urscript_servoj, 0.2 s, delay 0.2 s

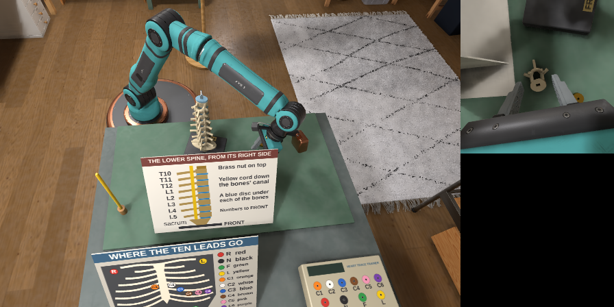R joints -90 26 77 -18 93 -47, 127 792 80, 31 -27 -91, -65 -76 0, 54. Base. Camera 672 1024 989, -45 -29 -84, -60 80 4
servoj([-1.5746, 0.4600, 1.3462, -0.3168, 1.6182, -0.8268])
rq_move(130)
set_base([0.000, 0.000, 0.0000])

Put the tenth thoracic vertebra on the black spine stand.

servoj([-1.5735, 0.4720, 1.3556, -0.3084, 1.5951, -0.8013])
set_base([0.000, 0.000, -0.0001])
